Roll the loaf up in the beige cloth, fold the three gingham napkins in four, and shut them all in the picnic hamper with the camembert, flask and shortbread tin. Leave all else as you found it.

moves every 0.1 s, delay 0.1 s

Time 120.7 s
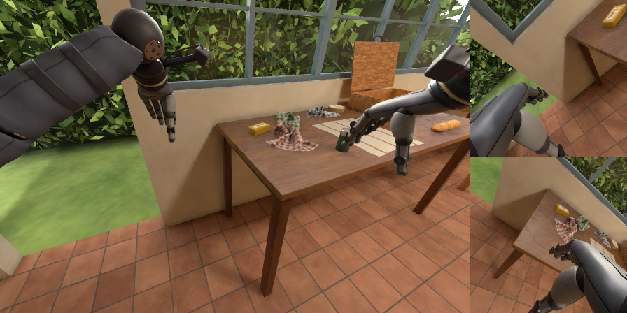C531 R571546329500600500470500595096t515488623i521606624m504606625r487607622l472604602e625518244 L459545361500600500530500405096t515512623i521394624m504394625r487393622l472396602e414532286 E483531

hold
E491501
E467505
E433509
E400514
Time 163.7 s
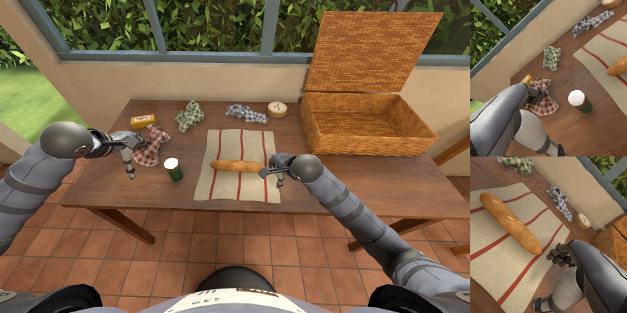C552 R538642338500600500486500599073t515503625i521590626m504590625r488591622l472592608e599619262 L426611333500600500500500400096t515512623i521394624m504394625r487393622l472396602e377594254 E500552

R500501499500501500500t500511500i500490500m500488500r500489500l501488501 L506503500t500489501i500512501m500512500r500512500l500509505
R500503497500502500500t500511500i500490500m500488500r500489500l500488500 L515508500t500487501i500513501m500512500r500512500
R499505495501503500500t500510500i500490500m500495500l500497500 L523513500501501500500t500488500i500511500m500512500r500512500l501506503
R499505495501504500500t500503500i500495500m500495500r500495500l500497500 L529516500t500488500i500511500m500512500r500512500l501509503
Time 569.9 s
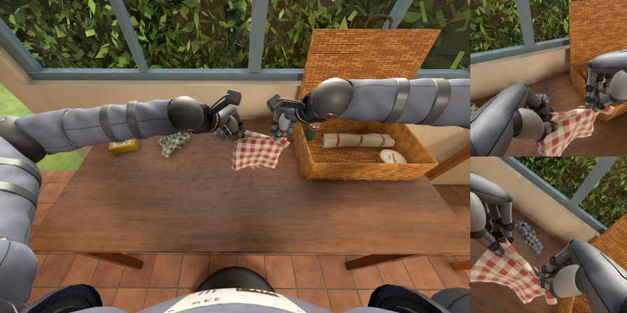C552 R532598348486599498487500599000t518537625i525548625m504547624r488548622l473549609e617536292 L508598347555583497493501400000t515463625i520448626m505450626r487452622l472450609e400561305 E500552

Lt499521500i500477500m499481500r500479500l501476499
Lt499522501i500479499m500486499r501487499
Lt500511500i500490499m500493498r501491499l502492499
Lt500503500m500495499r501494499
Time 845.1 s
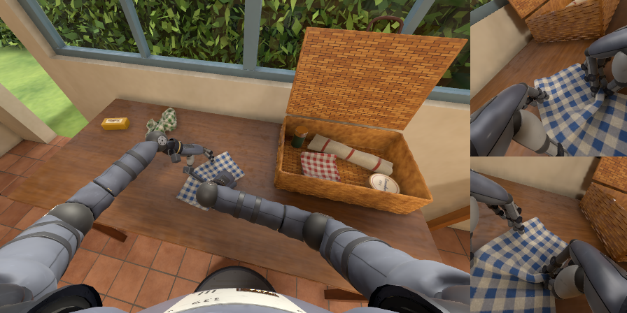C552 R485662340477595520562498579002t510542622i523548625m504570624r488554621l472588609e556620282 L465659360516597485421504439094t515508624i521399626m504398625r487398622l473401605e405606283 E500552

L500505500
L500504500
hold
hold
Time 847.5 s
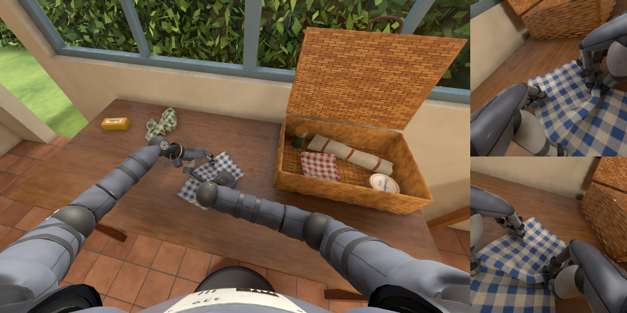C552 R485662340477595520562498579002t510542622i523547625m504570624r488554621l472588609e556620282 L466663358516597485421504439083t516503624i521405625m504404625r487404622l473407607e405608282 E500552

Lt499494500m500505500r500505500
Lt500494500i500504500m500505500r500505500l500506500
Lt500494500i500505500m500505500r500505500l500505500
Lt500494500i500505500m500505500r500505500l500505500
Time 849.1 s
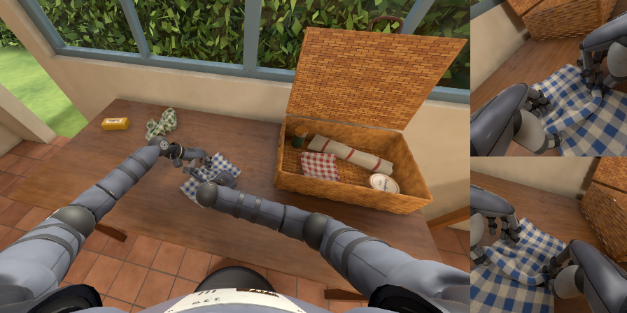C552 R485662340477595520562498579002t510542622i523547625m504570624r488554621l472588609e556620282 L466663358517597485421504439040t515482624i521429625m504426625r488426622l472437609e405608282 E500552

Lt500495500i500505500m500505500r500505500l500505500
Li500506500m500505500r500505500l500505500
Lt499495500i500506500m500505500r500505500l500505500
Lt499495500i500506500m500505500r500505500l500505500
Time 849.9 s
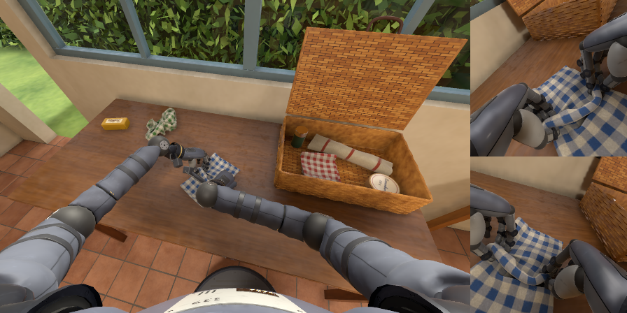C552 R485662340477595520562498579002t510542622i523547625m504570624r488554621l472588609e556620282 L466663358517597485421504439016t515472624i521443626m504439625r488439621l472450609e405608282 E500552

Lt500494500i500507499m500505500r500505500l500501500
Lt500493500i500506499m500505500r500505500
Lt500492500i500506499m500505500r500505500
Lt499497499m500506499r500505500
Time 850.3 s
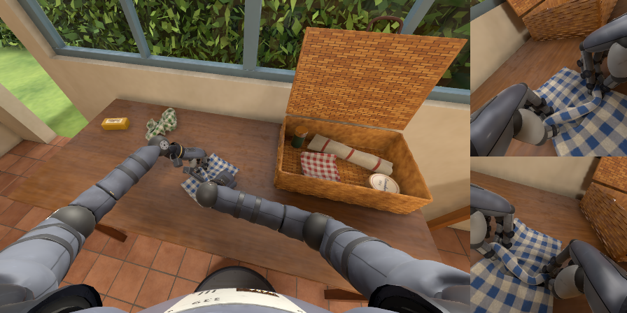C552 R484662340477595520562498579002t510542622i523547625m504570624r488554621l472588609e556620282 L466663358517597485421504439008t516469626i522449626m504443626r488445622l473451609e405608282 E500552

Li499503499m500507499r500505500
Rt506507498i497493497m500501500l500502499 Lm500506499r500505500
Lm500506500r500504500
Lm500506499
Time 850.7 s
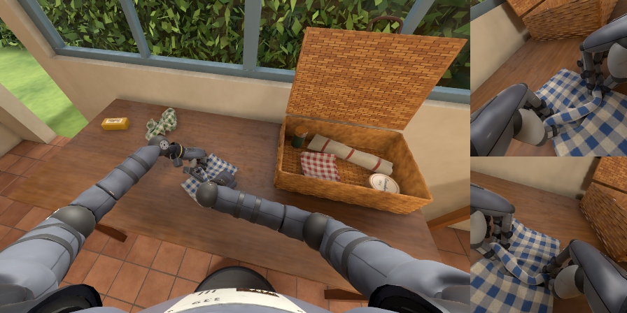C552 R484662340477595520562498579002t510542622i523548625m504570624r488554621l472588609e556620282 L466663358517597485421504439006t516470625i521451625m504447626r488450622l473451609e405608282 E500552

Rt507508498i498492497 Lt500486496i500506498m501503498
Rt507503500i499495498m500501501 Lt501476493i499511496m501504497
Lt502469488i498515493m501506496
Rt507504499i499494498
Rt507505499
Lm501507496
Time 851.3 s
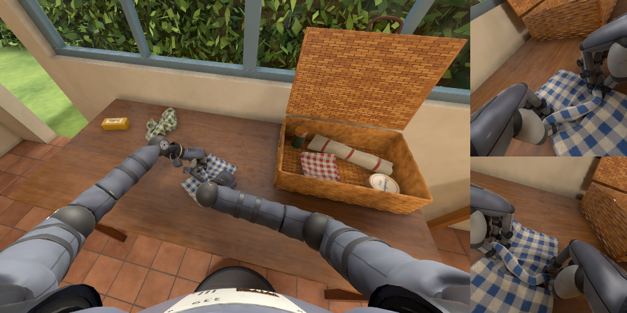C552 R485662340477595520562498579004t509541623i522547625m504572625r488554621l472587610e556620283 L466663358517597485421504439001t516466625i522451625m504450625r488452622l473451609e405608282 E500552

Lt502471488m501508496
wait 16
L499503499
hold
hold
hold
hold
hold
hold
L499502499
hold
hold
hold
R500495500t507507498i498493497 L500496500499500500500t501472489
R500490499499500499500m500499499 L500491500498501499500t501473489i497515493
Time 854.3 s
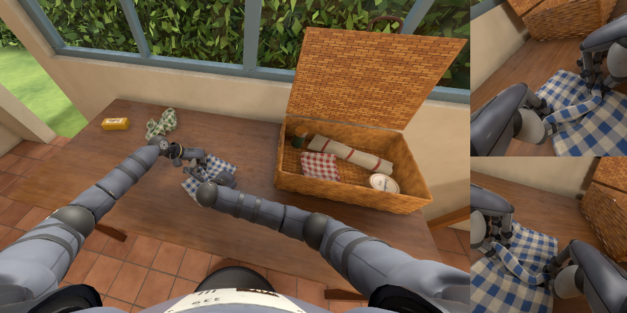C552 R485662340477595520562498579004t509541623i522548625m504572625r488554621l472588610e556620282 L466663358517597485421504439001t517466625i522450626m505450625r488452622l473451609e405608282 E500552

R500487499t507506498 L500487501497502499500t501474490m500507497
R500487499499500499500t507506499 L500485502497502499500
R501487499499500499500m500501500 L500484502498501499500
R501487499499499499500 L500486501498501499500
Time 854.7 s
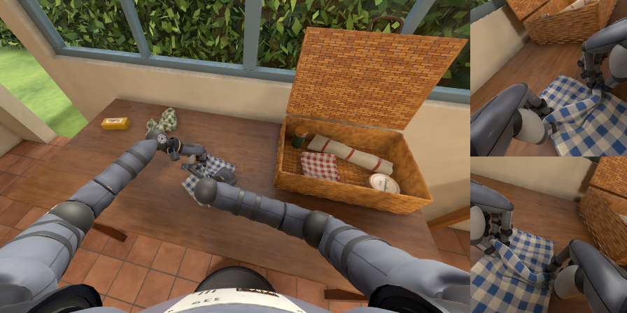C552 R485657339479596519562498579004t508541622i521548625m504571624r488555621l472588610e556620283 L466657358518597481420503441001t516465625i521450626m504450626r488452622l473451609e405606283 E500552

R501485499e502495507 L499485501498500499500
R501483500500498500500 L499483500499498500500t501475491
R501483501500497500500 L499482499499497500500
R502483501500497500500 L499482499499497500500i498515494
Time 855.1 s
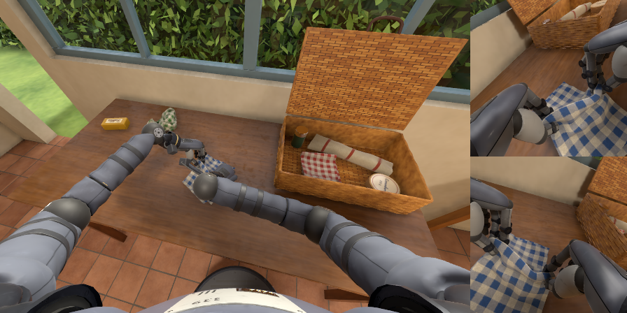C552 R485650339479596518560498580004t508542623i521549625m504572624r488555621l472588609e556618286 L466650358518596479420502439001t516465625i521450626m504450626r488452622l473451609e403604284 E500552

R502483501500497500500 L498483499499497500500
R501483501499497501500 L499483499499497500500
R501483501499497501500 L499483499499497500500t500474490i494513494
R502482501500497501500 L498482499500497500500
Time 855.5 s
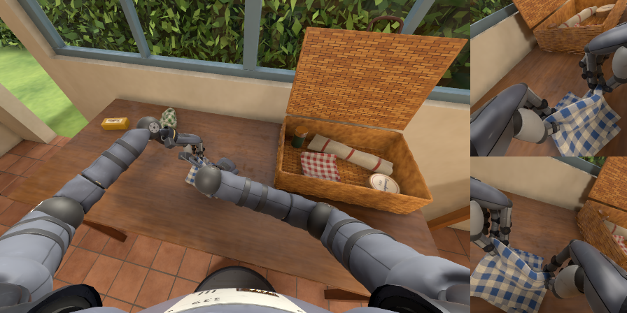C552 R486643339477596516556499583004t508542623i521549625m504572624r488555621l472589609e558616288 L465643358519596479423501436000t518466625i526452625m504450626r488452622l473451609e401602284 E500552

R502482501500497500500 L498482499500497500500
R501483501500497500500e504493508 L499483499499497500500
R501483501500497501500 L499483499499497500500
R502483501500497501500 L499483499499497500500
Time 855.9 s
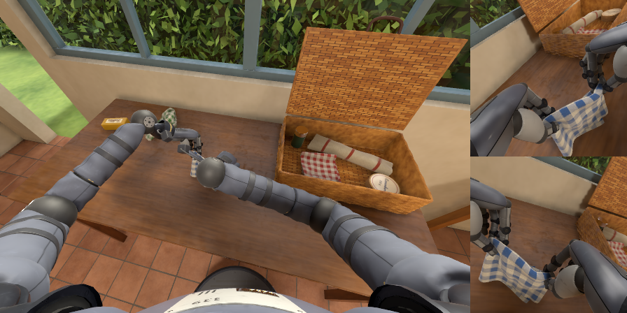C552 R486635340476596515552499585004t508542623i521549625m504572624r488555621l472589609e559614290 L465635358520596479426501432000t517465625i525450626m504450626r488452622l473451609e398600284 E500552

R504483502500495500500 L501483499500496500500
R506483503500494500500 L503483498500494500500
R507483503500494500500 L504483497500494500500
R507483503500493500500 L503483497500494500500
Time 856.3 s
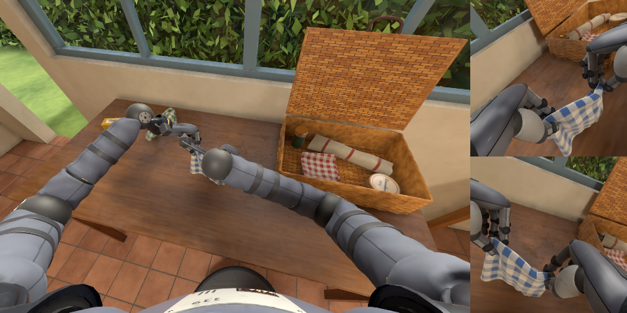C552 R488628341474596514546500589004t508542623i521549625m504572624r488555621l472589609e562612293 L465628357522596480432500427000t517465625i525450626m504450626r488452622l473451609e396598284 E500552

R507484504500493500500 L503483497500493500500
R507483504500493500500 L503484497500493500500
R507484503500493500500e511491508 L504484497500494500500
R507483503500494500500e511490508 L504483497500494500500
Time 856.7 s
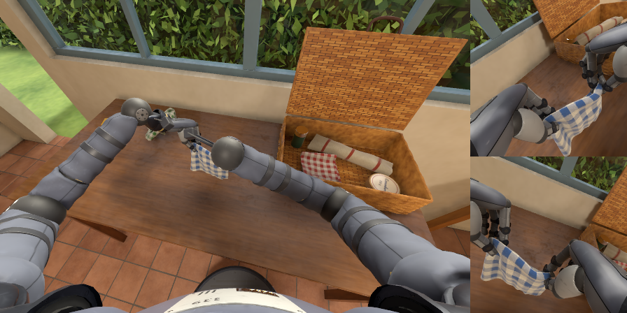C552 R491621342473596511536500593004t508542623i521549625m504572624r488555621l472589609e566609295 L467621356524596483439501421000t517465625i525450626m504450626r488452622l473451609e395596284 E500552

R507483504500494500500e513486510 L504483498500493500500
R506483504500493500500e516482512 L503483498500493500500
R507484503499493500500e514484510 L503484497499494500500
R507484503499493500500e511489506 L503484497499494500500
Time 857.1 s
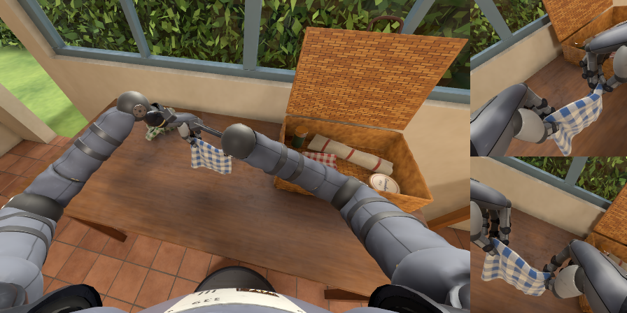C552 R494613344472596508527500596004t508542623i521549625m504572624r488555621l472589609e572603300 L468613355525596485447501415000t517465625i525450626m504450626r488452622l473451609e394594284 E500552

R507483503500493500500e510491504 L504483497500493500500
R507483504500493500500e509491504 L504483497500493500500
R507484505500493500500e510491504 L504484497500493500500
R507485505500492500500 L505485497500492500500
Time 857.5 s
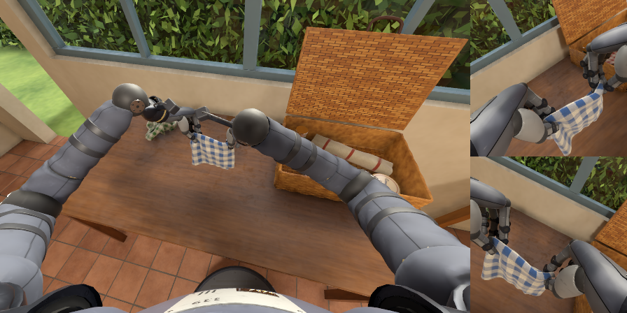C552 R497606345472596505517500599004t508542623i521549625m504572624r488555621l472589609e576598302 L470606354527595487456500410000t517465625i525450626m504450626r488452622l473451609e393592286 E500552

R507485506500491500500 L506485497500491500500
R508485506500492500500 L506485497500491500500
R507486506500492501500 L506486496500492500500e502493506
R507486506500491500500 L505486496500492500500
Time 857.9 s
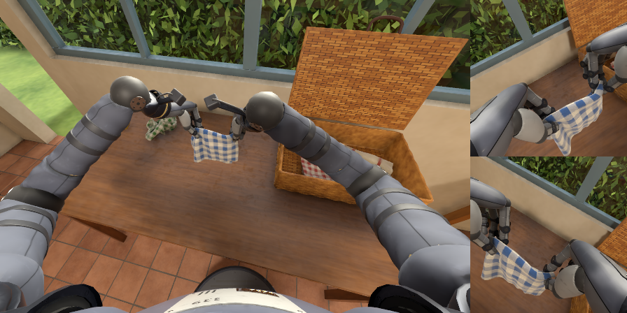C552 R500600347471596501504500600004t508542623i521549625m504572624r488555621l472589609e580594303 L472600353528595491468500405000t517465625i525450626m504450626r488452622l473451609e394591288 E500552

R507485506500491500500 L505486497500491500500
R507486505500492500500 L505487497500492500500
R505491504500495500500 L503491498500495500500
hold
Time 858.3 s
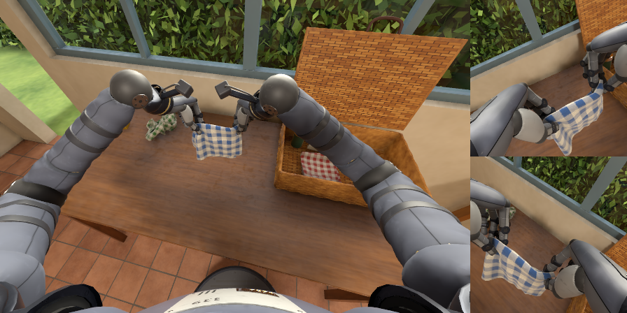C552 R503594350471596498492500600004t508542623i521549625m504572624r488555621l472589609e584591304 L474594352529595495480501402000t516465625i525450626m504450626r488452622l473451609e396589291 E500552

hold
hold
hold
hold
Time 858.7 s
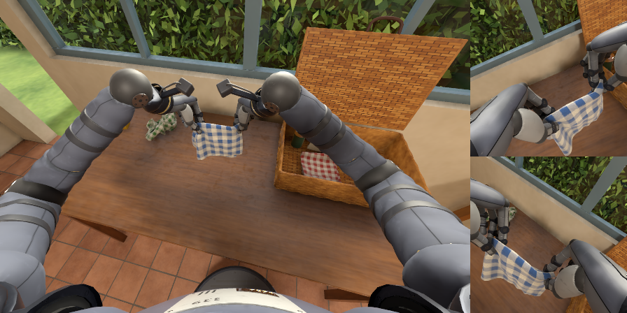C552 R503594350471596498492500600004t508542623i521549625m504572624r488555621l472589609e585590304 L474594351529595495480501402000t516465625i525450626m504450626r488452622l473451609e396589291 E500552

hold
hold
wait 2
B500500499
B500500491
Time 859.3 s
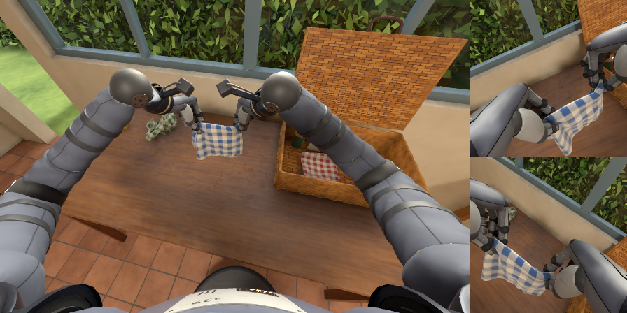C552 R503594350471596498492500600004t508542623i521549625m504572624r488555621l472589609e584590304 L474594351529595495480501402000t516465625i525450626m504450626r488452622l473451609e396589291 E500552

B500500475
R502500500 L502500500 B500500457
B500500444
L504499500 B500500436
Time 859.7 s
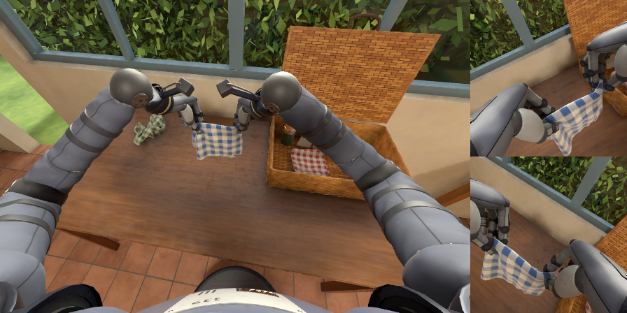C552 R503594350472596498492500600004t508542623i521549625m504572624r488555621l472589609e583590306 L475594352530595495480501402000t517465625i525450626m504450626r488452622l473451609e395589289 E500552

R502500499 L502499500 B500500433
B500500436
B500500445
B500500458
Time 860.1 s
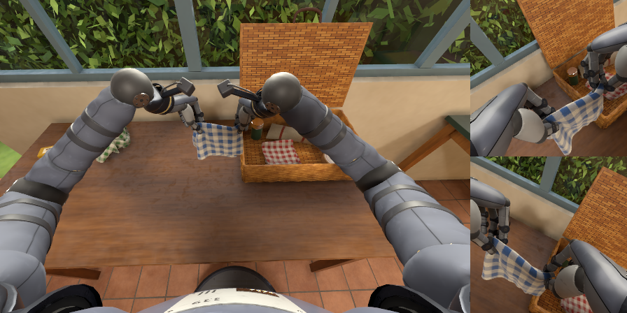C552 R503594350471596498492500600004t508542623i521549625m504572624r488555621l472589609e585591304 L475594352529595494480500402000t517465625i525450626m504450626r488452622l473451609e396589291 E500552

B500500475
R498499500 L498500500
R497499500 L497500499
hold
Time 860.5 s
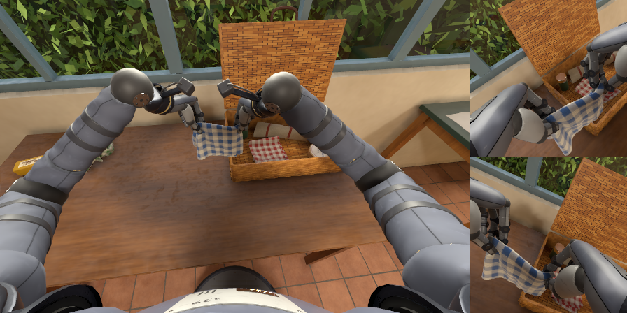C552 R503594350471596498492500600004t508542623i521549625m504572624r488555621l472589609e584591304 L474594352529595495480500402000t517465625i525450626m504450626r488452622l473451609e396589292 E500552

hold
R501500500
hold
hold
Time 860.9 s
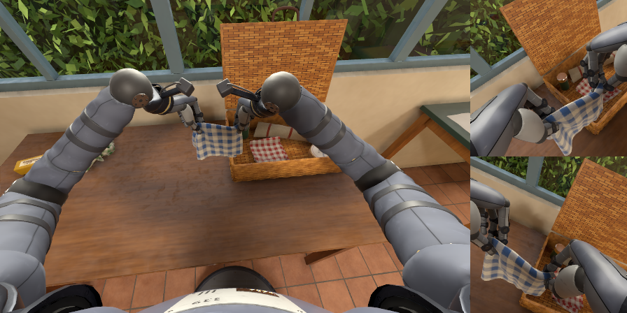C552 R503594350471596498492500600004t508542623i521549625m504572624r488555621l472589609e584590304 L474594351529595495480501402000t517465625i525450626m504450626r488452622l473451609e396589291 E500552

hold
hold
hold
R502500500 L502500500
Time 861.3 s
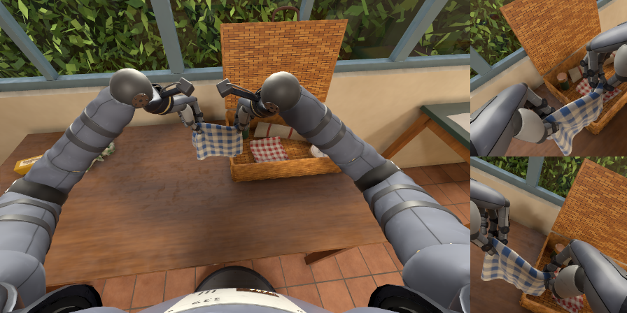C552 R503594350471596498492500600004t508542623i521549625m504572624r488555621l472589609e585590304 L474594351530595495480501402000t517465625i525450626m504450626r488452622l473451609e396589291 E500552

R511500502500499500500 L511500501500499500500
R520500505500498500500 L520499503500498500500
R525500507500498500500 L525499504500498500500
R526500506500498500500 L526500504500498500500
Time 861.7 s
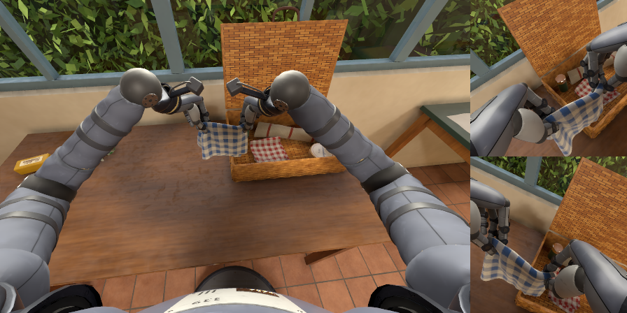C552 R508594351471596497490500599004t508542623i521549625m504572624r488555621l472589609e588590303 L480594352530595495482501402000t517465625i525450626m504450626r488452622l473451609e400589294 E500552

R525499506500498500500 L525500504500498500500
R524499506500498500500 L524499504500497500500
R524500506500498500500 L524500503
R524500506500498500500 L525500504500498500500
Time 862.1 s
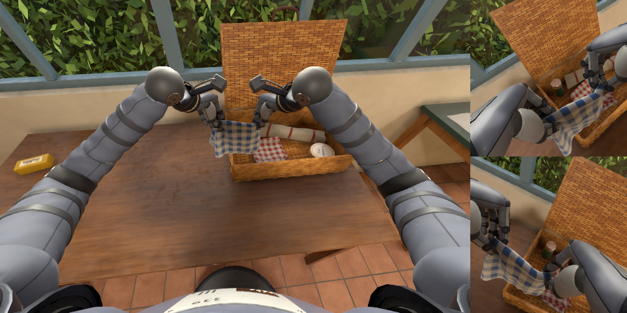C552 R519594354472596496487500599004t508542623i521549625m504572624r488555621l472589609e596590299 L491594354530595496486500401000t517465625i525450626m504450626r488452622l473451609e409589300 E500552

R525500506500498500500 L525499504500498501500
R525499506500497500500 L524500504500497501500
R525500506 L524500503501497500500
R524500506500498500500 L524499504
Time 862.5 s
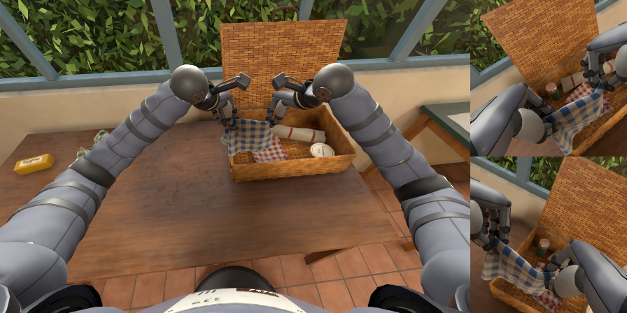C552 R529594357472596495483500599004t508542623i521549625m504572624r488555621l472589609e603589294 L501594356529596497489500401000t517465625i525450626m504450626r488452622l473451609e418589305 E500552

R524500506500498500500 L524500504500498500500
R524499507500498500500 L524500503500497500500
R525500506500498500500 L524500504
R525500506500498500500 L525500504500498500500
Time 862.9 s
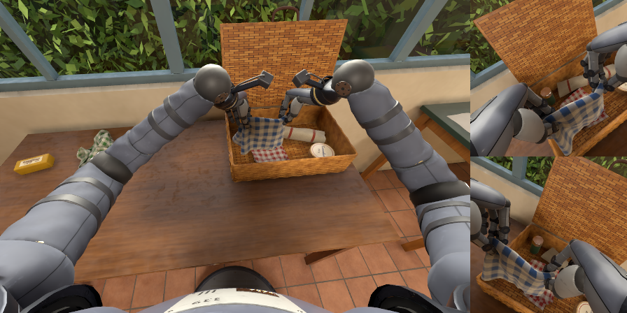C552 R540594360472596494480500598004t508542623i521549625m504572624r488555621l472589609e609588290 L512594358529596498493500400000t517465625i525450626m504450626r488452622l473451609e428588308 E500552

R524500506500497500500 L525499504500498500500
R524499506 L524499503500497500500e521493506
R524499506500498500500 L524500503
R523500506500498500500 L522500504500498500500
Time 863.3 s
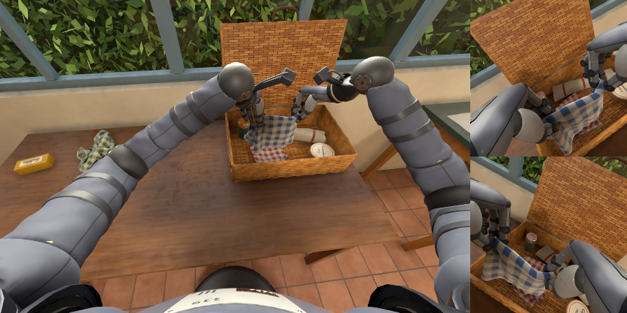C552 R550594362472596493477500597004t508542623i521549625m504572624r488555621l472589609e613586287 L522594359529596499496500400000t517465625i525450626m504450626r488452622l473451609e438586311 E500552

R514500503 L514500502
hold
R499499500 L499499500
hold
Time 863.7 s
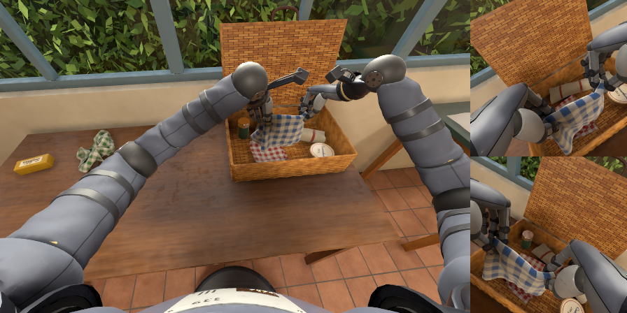C552 R555594363472596493475500597004t508542623i521549625m504572624r488555621l472589609e615585285 L527594360529596499497500400000t517465625i525450626m504450626r488452622l473451609e443584312 E500552

hold
hold
hold
hold
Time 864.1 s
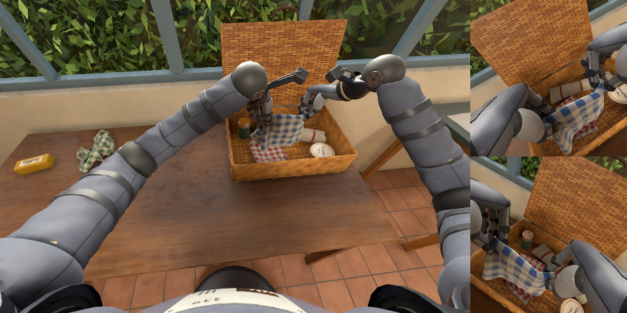C552 R555594364472596493475500597004t508542623i521549625m504572624r488555621l472589609e616585285 L527594360529596499497500400000t517465625i525450626m504450626r488452622l473451609e444584312 E500552

hold
hold
hold
hold
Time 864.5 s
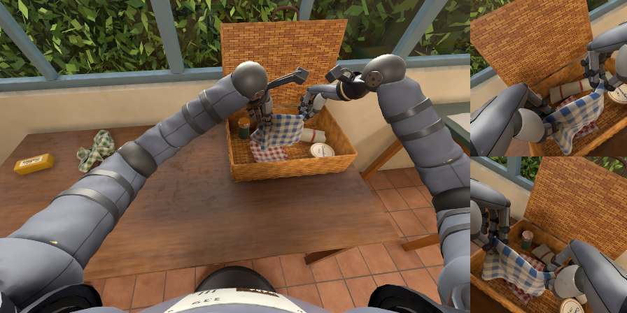C552 R555594364472596493475500597004t508542623i521549625m504572624r488555621l472589609e616585285 L527594360529596499497500400000t517465625i525450626m504450626r488452622l473451609e444584312 E500552

hold
hold
hold
hold
R500501502 L500500502
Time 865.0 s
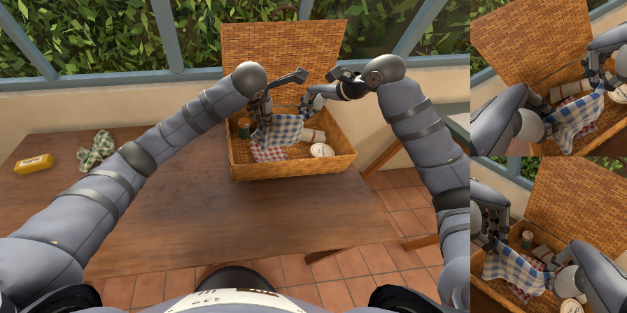C552 R555594364472596493475500597004t508542623i521549625m504572624r488555621l472589609e616585285 L527594360529596499497500400000t517465625i525450626m504450626r488452622l473451609e444584312 E500552

R499501504 L500501504
R499500505 L499501505
R499500506 L499500505
R499501505 L499500505
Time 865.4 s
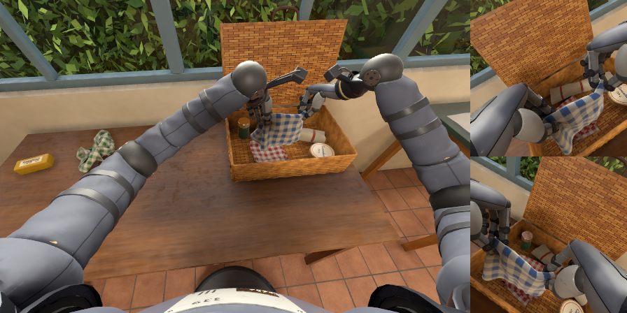C552 R555594365472596493475500597004t508542623i521549625m504572624r488555621l472589609e615585286 L527594362529596499497500400000t517465625i525450626m504450626r488452622l473451609e444584312 E500552

R500501505 L500500505
R500500503 L500500503
hold
hold
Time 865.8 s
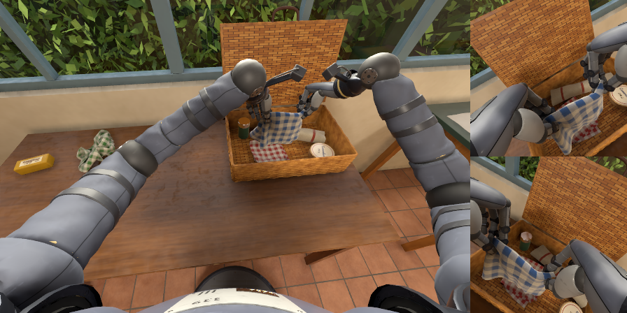C552 R555594367472596493475500597004t508542623i521549625m504572624r488555621l472589609e614585287 L527594364529596499497500400000t517465625i525450626m504450626r488452622l473451609e444584312 E500552

hold
hold
hold
R500503500 L500503500
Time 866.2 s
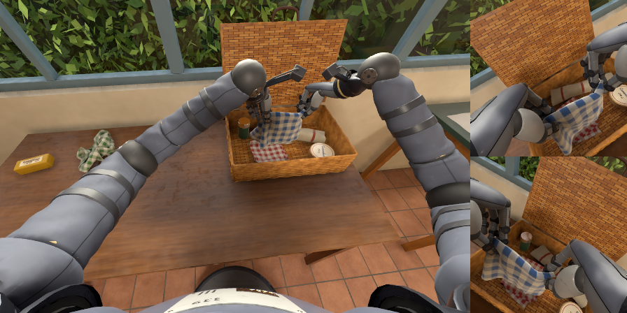C552 R555594367472596493475500597004t508542623i521549625m504572624r488555621l472589609e614585287 L527594364529596499497500400000t517465625i525450626m504450626r488452622l473451609e444584312 E500552

R500509500e502507499 L500509500e499509500
R500517500e502516500 L499517500e499517500
R500524500e501522499 L499524500e499523500
R500527500e500524498 L500527500e499524499
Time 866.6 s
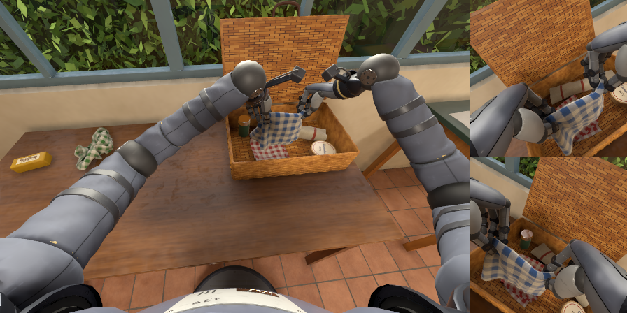C552 R555595367472596493475500597004t508542623i521549625m504572624r488555621l472589609e614583287 L527595364529596499497500400000t517465625i525450626m504450626r488452622l473451609e444583312 E500552

R500524500e500522499 L500524500e500523499
R500520499e500521500 L500520500e500521500
R500518499e500520501 L500517499e500519501
R500513500e500517502 L500513500e501516502
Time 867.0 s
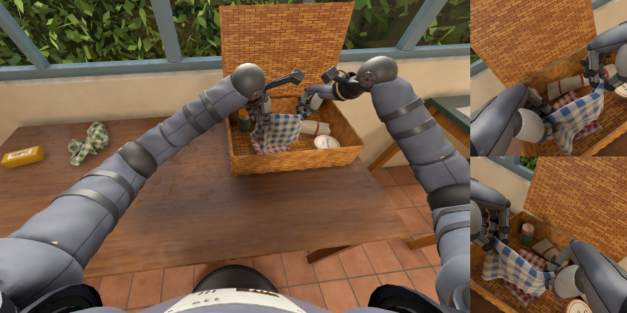C552 R555596367472596493475500597004t508542623i521549625m504572624r488555621l472589609e614584286 L527596364529596499497500400000t517465625i525450626m504450626r488452622l473451609e444584312 E500552

R500505500
hold
hold
hold
